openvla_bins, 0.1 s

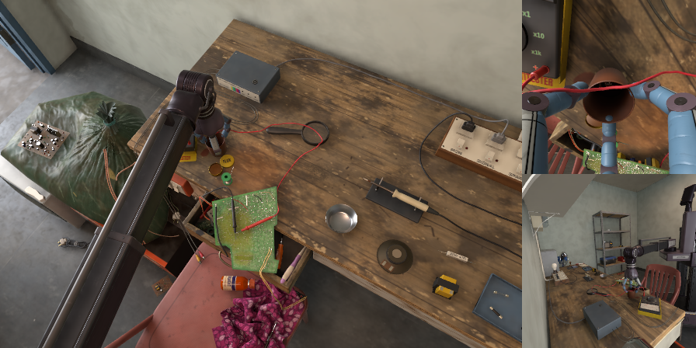R -133 -94 1202, 10 46 88, 96 18 -20, 50, tips 0 -34 147, 30 18 147, -25 15 146. Camera 1059, -10 -46 -88

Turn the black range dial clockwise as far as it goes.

128 128 128 128 128 128 62 128 128 128 128 128 128 128 128 128
